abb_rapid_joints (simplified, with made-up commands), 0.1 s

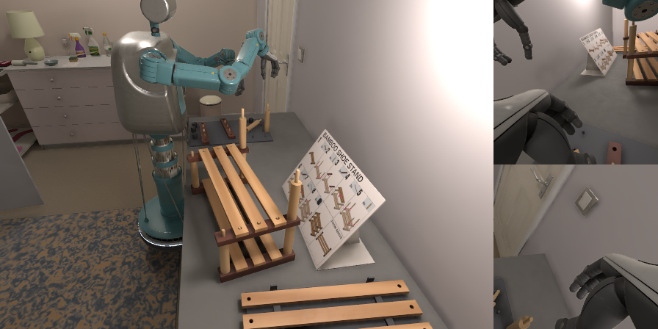R joints 82 5 -51 76 46 -88 25, 589 14 332, 0 -1 -100, 88 48 0, 42, tips 15 18 124, 21 76 125, 4 75 125. L joints 46 41 -40 118 77 -72 24, 407 83 229, -32 -36 -88, -75 66 0, 42, tips 14 -18 125, 21 -75 126, 4 -75 125. Torso joints 335. Base. Camera 245 -1437 767, 13 82 -55, 99 -15 0
T_ROB_R: MoveAbsJ [81.5,5.1,-51.5,76.3,45.8,-88.0,25.5], v10, fine, tool0;
T_ROB_R: g_MoveTo 42.4;
T_ROB_R: Set_thumb [14.9,18.1,124.4];
T_ROB_R: Set_index [21.1,75.6,125.4];
T_ROB_R: Set_middle [3.8,75.4,125.3];
T_ROB_L: MoveAbsJ [46.2,41.4,-39.9,118.3,76.7,-71.7,23.8], v10, fine, tool0;
T_ROB_L: g_MoveTo 41.6;
T_ROB_L: Set_thumb [14.5,-18.4,124.6];
T_ROB_L: Set_index [21.4,-75.3,125.7];
T_ROB_L: Set_middle [3.7,-74.6,125.0];
Set_torso [335.4];
Set_base [0.0,0.0,0.0];

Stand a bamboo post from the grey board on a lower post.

T_ROB_R: MoveAbsJ [81.4,5.4,-51.4,76.7,45.9,-88.1,25.5], v100, fine, tool0;
T_ROB_R: g_MoveTo 42.3;
T_ROB_R: Set_thumb [15.0,18.2,124.4];
T_ROB_R: Set_index [21.1,75.5,125.4];
T_ROB_R: Set_middle [3.7,76.1,124.7];
T_ROB_L: MoveAbsJ [46.3,41.3,-40.0,118.4,76.4,-71.8,24.1], v100, fine, tool0;
T_ROB_L: g_MoveTo 42.0;
T_ROB_L: Set_thumb [14.6,-18.1,124.6];
T_ROB_L: Set_index [21.3,-75.9,125.8];
T_ROB_L: Set_middle [3.7,-74.7,124.9];
Set_base [3.0,12.6,0.0];
